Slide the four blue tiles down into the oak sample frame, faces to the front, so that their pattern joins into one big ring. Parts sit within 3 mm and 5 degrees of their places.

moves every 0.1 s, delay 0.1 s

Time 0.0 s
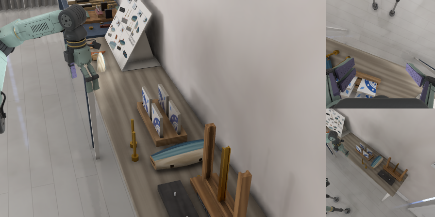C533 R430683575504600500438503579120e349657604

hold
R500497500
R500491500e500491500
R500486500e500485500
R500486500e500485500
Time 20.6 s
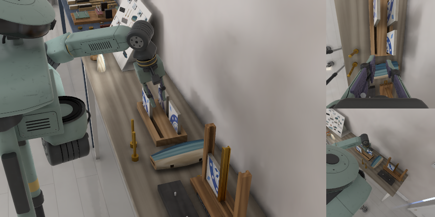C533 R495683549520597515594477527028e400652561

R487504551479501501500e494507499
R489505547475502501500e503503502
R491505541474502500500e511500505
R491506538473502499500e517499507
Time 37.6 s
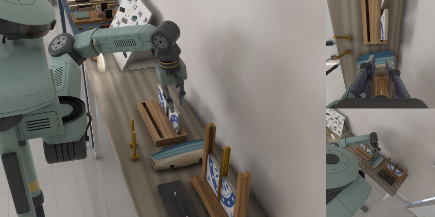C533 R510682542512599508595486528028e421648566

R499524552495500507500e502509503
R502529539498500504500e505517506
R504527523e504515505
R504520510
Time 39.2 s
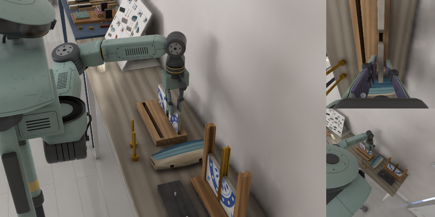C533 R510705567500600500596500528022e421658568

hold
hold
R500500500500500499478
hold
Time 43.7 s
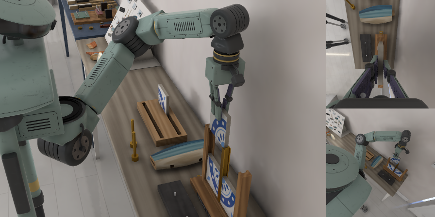C533 R536652481499600500596501528012e477625540

hold
R500507500
R500518500
R500531500
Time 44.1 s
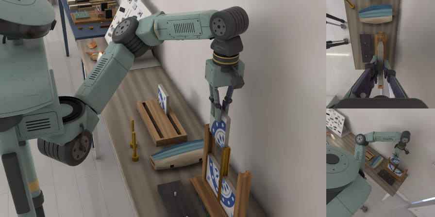C533 R536654481499600500596501528012e477625540

R500538500
R500538500
R500530500
R499519500
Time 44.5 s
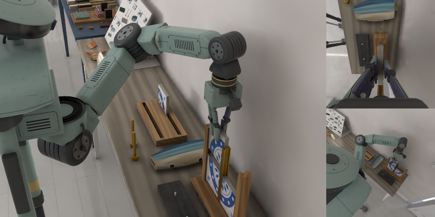C533 R536670481499600500596501528012e477632544

R499512500
R500505500
hold
hold
R500501500500500500516
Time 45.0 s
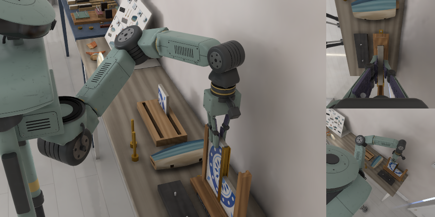C533 R536674481499600500596501528012e477634546

hold
hold
hold
hold
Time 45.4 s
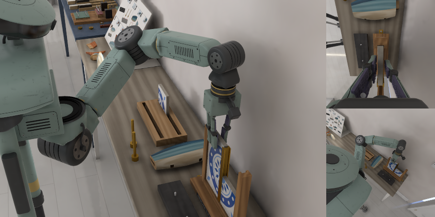C533 R536675481499600500596501528025e477634546

hold
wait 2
R500490500
R499478501
R493463504
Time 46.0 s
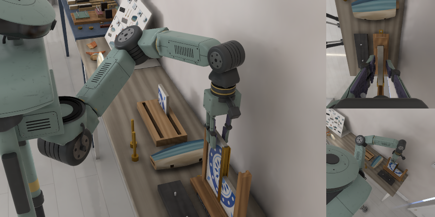C533 R536673481499600500596501528028e477634546

R485454510501500498500
R473464524501500495500
R466482539502500492500
R470500552503500489500
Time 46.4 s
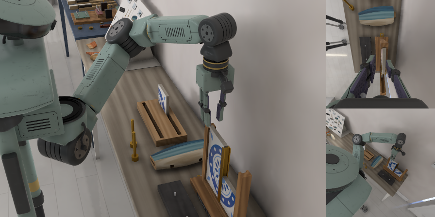C533 R530657486503600500596497528028e469628547

R477511560505500487500
R482517563507500489500
R484519565508499492500e439519518
R485520564508499495500e442514510
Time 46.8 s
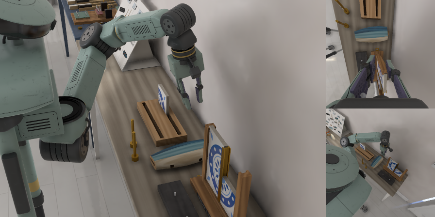C533 R520659507519598505594480528028e446639562

R485520564508499498500e446511505
R486521564507499501500e454509501
R486521565505499503500e464513501
R486522563502500506500e471505497
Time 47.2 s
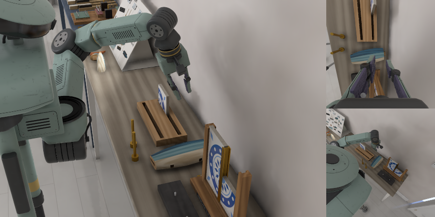C533 R514667535525595516592471526028e423644564

R486522563499499508500e478501496
R486523563495499510500e490506500
R486525562492500511500e501511504
R487526559490500510500e505502502
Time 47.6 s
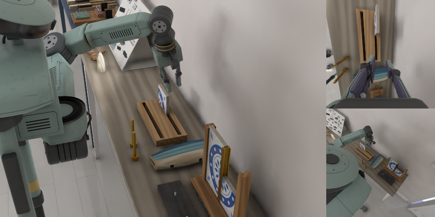C533 R507678566514598515595482527028e414647564

R487527558490500509500e510503503
R489528552493500506500e511510505
R492529541496500503500
R495524526
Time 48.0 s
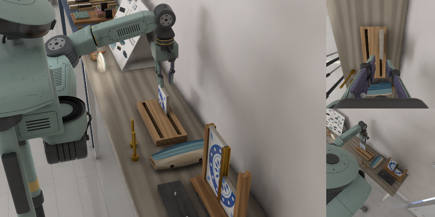C533 R502689591501600501596498528028e417651566

R498517513
R500509504
hold
hold
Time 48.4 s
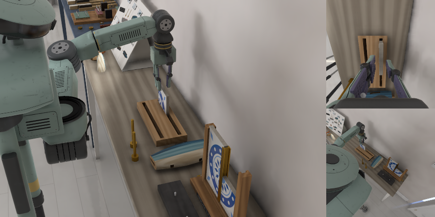C533 R501697598500600499596500528028e418655567

R500500500
R500501500
R500506500
R501512500500500501494
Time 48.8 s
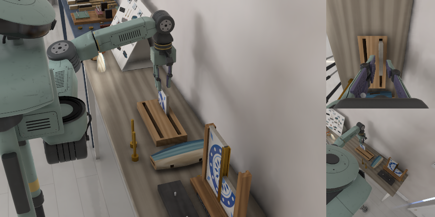C533 R501697598500600500596500528028e418655567

R501517500
R500519500
R499514500
R500509500
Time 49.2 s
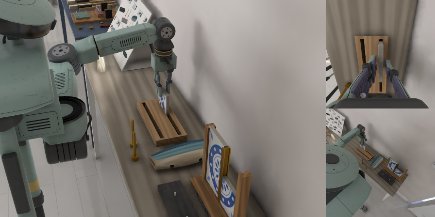C533 R501704598499600500596501528022e418658568

hold
hold
R500500500500500500478
hold
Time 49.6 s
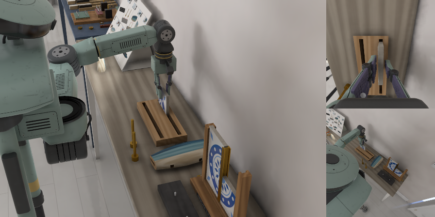C533 R501706598500600500596500528022e417659568

hold
hold
hold
hold
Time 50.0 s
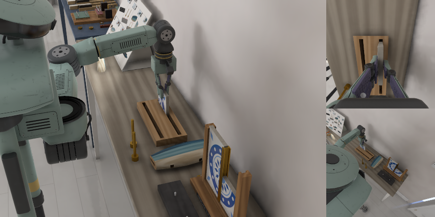C533 R501706598499600500596501528012e417659568

hold
hold
hold
hold
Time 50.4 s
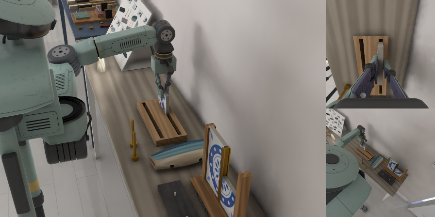C533 R501706598499600500596501528012e417659568

R500491500
R500479499
R500460499
R501445498501500499500
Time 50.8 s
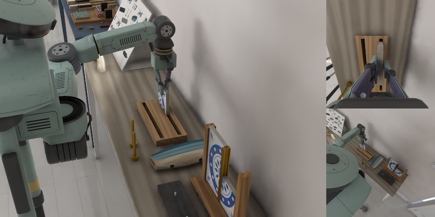C533 R501700598499600500596501528012e418657567

R502436493503499498500
R503434487505500498500
R506437478507500496500
R508444469509500494500e495477490
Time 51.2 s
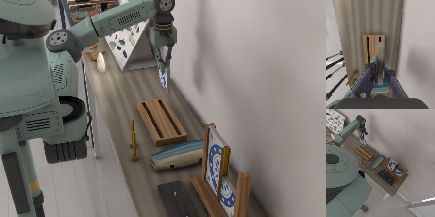C533 R502676595502600504596497528012e420644564

R510452460509500493500e495489494
R512460453508500492500e499496498
R514469447506500492500e504499500
R514476441504501492500e508498500
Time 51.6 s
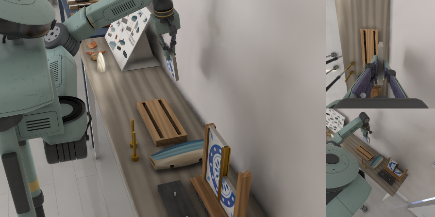C533 R506655578513598517595483527012e418637561

R515483437502501493500e513497500
R515489437499501495500e518495500
R516494436497501496500e524495500
R516496436495501497500e525492498
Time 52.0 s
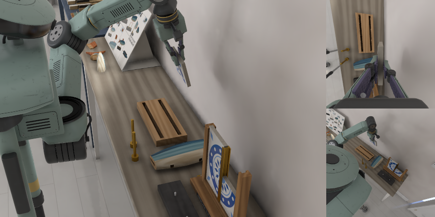C533 R512646548523595521593472525012e423635561

R515497434494501498500e527488495
R515498434493501499500e529484491
R515499435492501502500
R516498434492501504500
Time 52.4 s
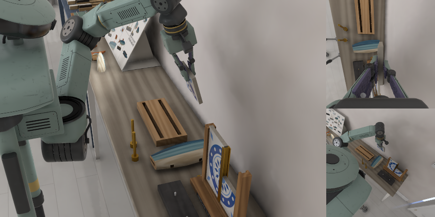C533 R518645520525596512592472527012e435630558

R517498435492500506500e549487484
R517499434493500508500e559493481
R519500435494501510500e566498475
R520501436496501510500e561494467
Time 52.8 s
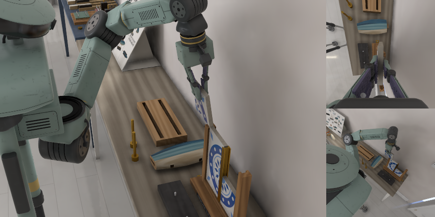C533 R525645492514599503595485528012e455624550

R523502439498500509500e556494461
R526504441499500508500e555498457
R529507449499500505500e547502460
R530508459e536505466
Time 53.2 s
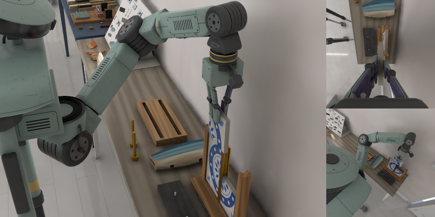C533 R535646466500600500596500528012e481622533

R524507474e528510477
R516505488500500499500e520514488
R508503497e511510495
R503501499
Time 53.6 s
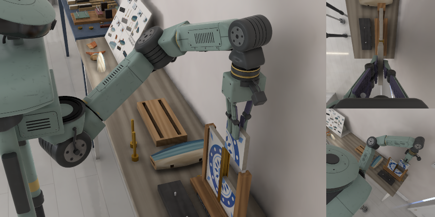C533 R543649456499600500596501528012e494625522

hold
hold
R500501501500500501500
R500502501
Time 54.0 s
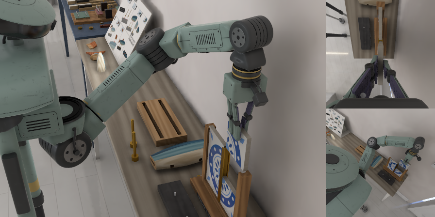C533 R544649456500600500596500528012e495626521

R499505501
R499506500
R500504500
hold
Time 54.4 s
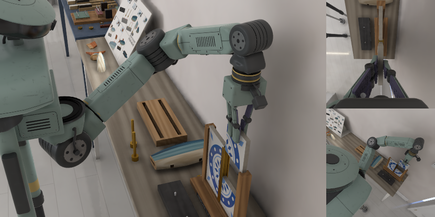C533 R544651456499600500596501528012e495627522

hold
hold
R500508500
R500518500
R500530501
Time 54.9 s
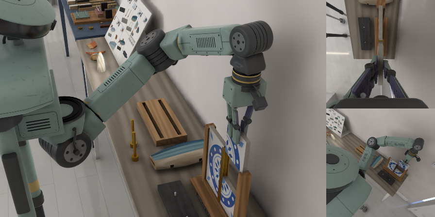C533 R544653456499600500596501528012e495628523

R500538500
R500538500
R500531500
R500519500
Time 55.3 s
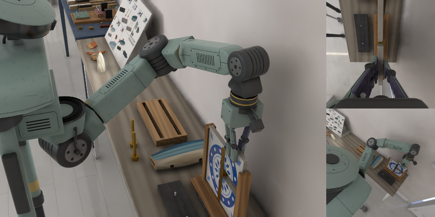C533 R544668456499600500596501528012e497635527

R500511500
R500505500
hold
R500500500
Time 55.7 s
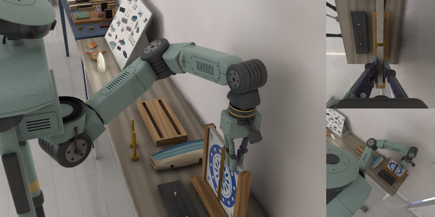C533 R544674456499600500596501528012e497638529

hold
R500501500500500500516
hold
hold
hold
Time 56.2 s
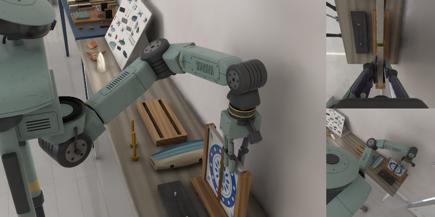C533 R544675456499600500596501528021e497638529

hold
hold
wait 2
R500491500
R498480499500499500500
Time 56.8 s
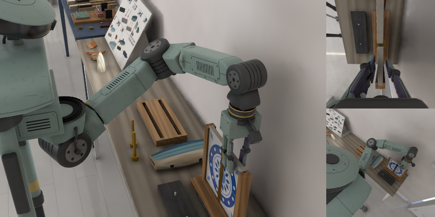C533 R544674456499600500596501528028e497638529

R488468496499496497500
R476463492497491494500
R462470488495484489500e478486515
R454484485492480486500e478496521
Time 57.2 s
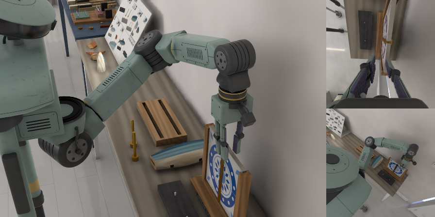C533 R536661454506600497592496538028e493631529

R456494485491481487500e481501521
R460497487492483490500e491505513
R469499490494489494500e496504507
R481500494497495498500e498501503
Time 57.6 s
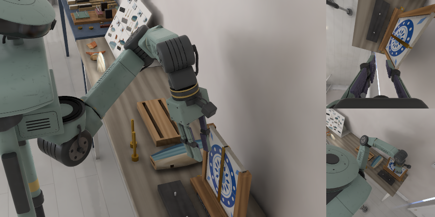C533 R518658448526596490577486562028e485630537

R492500497
R497500499
hold
hold
